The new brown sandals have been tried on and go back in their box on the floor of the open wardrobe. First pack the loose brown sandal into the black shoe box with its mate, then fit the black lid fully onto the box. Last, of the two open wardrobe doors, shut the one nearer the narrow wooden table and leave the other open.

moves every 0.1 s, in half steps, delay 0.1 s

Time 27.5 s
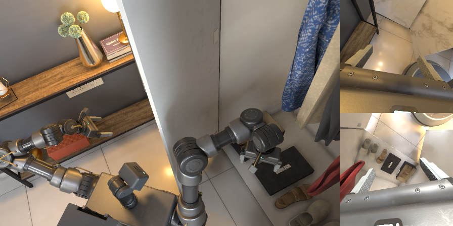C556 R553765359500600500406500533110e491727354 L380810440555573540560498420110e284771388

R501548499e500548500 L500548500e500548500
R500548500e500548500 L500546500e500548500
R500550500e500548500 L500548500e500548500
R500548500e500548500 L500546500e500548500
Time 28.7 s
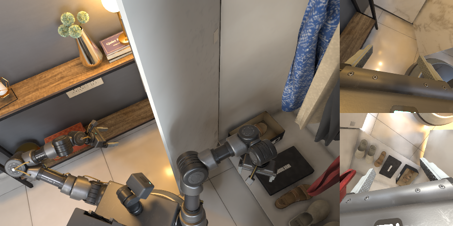C556 R553792359500600500406500533110e492754354 L380838440555573540560498420110e284799388

R500538500e494548503 L500538500e501544496
R500530500e493544502 L500530500e501536496
R500524500e496530502 L500522500e503526497
R500516500e500518500 L501514499e500516500
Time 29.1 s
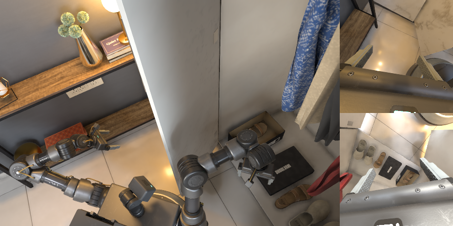C556 R553799359500600500406500533110e491762354 L380845440555573540560498420110e284806387

L500508500
hold
hold
hold
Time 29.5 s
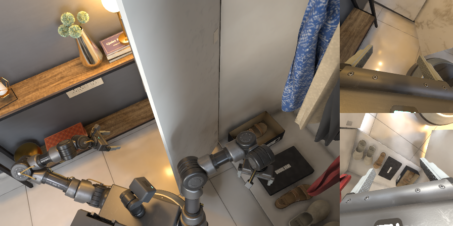C556 R553801359500600500406500533110e491763354 L380846440555573540560498420110e284807387

R499510472492502500500
R498520443482506502500
R492530408473512505500
R484536393468518508500e495498493
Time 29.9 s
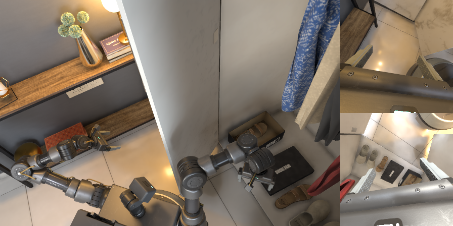C556 R553804350499600490407502537110e490763354 L380846440555573540560498420110e284807387

R473538388468524511500e489494485
R465536394469528515500e487498493
R458534404472530518500e491508524
R453530416474530519497e503522552
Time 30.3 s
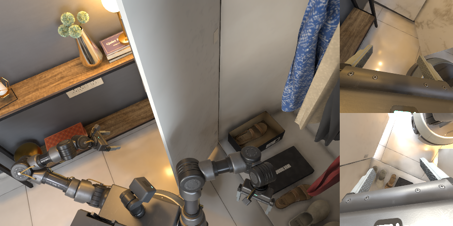C556 R547811330486595473414502551110e488763354 L380846440555573540560498420110e284807388

R446524429477532519500
R442518439477532519500
R440512453477534519500
R438510464478532521500
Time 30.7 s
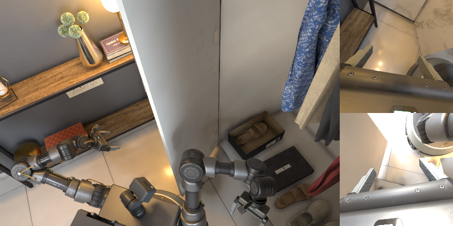C556 R536815317468587464427501568107e493770369 L380846440555573540560498420110e284807387

R437506474480534519500
R436504481480534519500
R437500491481534521500
R438498500481534521500
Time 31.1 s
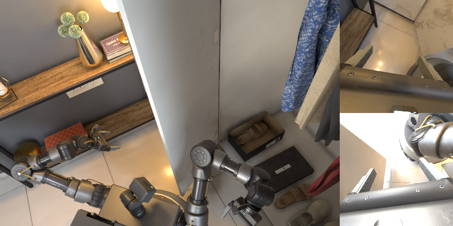C556 R524815313449578463443502582107e510789388 L380846440555573540560498420110e284807387

R441496511481536521500
R443496518481536521497
R447496528481536521500
R449494535482536519500
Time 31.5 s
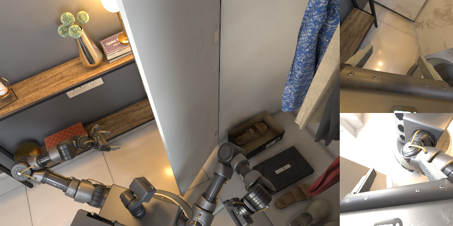C556 R513815316432566468463506593104e543822391 L380846440555573540560498420110e284807388

R454494541484538518500
R458496548484538518500
R463500555484540518500
R467502562485540516500
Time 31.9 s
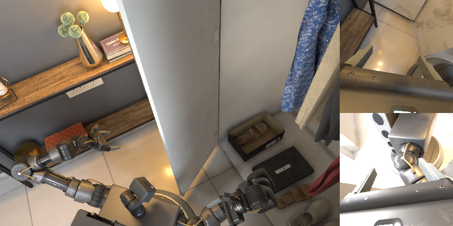C556 R504814325419555480485514598104e572849363 L380846440555573540560498420110e284807388

R476504565486540515500e556544345
R480506572486540512497e539524367
R487510576486542512500e524514383
R494516577486542509500e516508400
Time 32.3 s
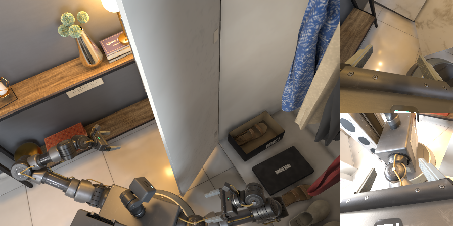C556 R500815338412547497508523597101e581855337 L380846440555573540560498420110e284807388

R500520579486542509500
R506524582486542506500
R513530583487542505500
R520534584486544503500
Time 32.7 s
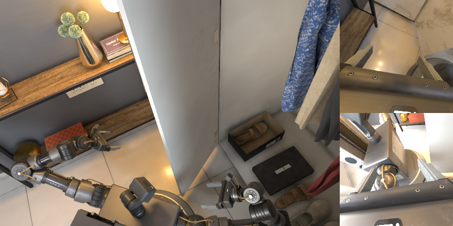C556 R501819353411543516532532589101e582855323 L380846440555573540560498420110e284807388

R527540582486544503500
R533544582486544501500
R538550579487542499500
R544556579486542498500
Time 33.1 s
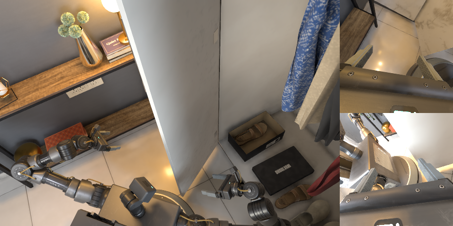C556 R507828369418544536554540574101e582855314 L380846440555573540560498420110e284807388

R551562574487542496500e499500472
R558566573486542495497e498500479
R565568568486542492500e498494476
R568572565486542492500e491484459
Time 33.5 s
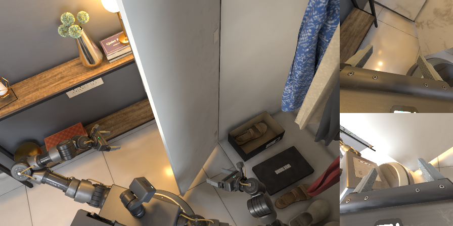C556 R517840382431551551572545553098e581855309 L380846440555573540560498420110e284807388

R575576561486544492500e493486458
R579580556486542492500e496490469
R584582553485542489500e496486475
R587584550487542488500e497490483
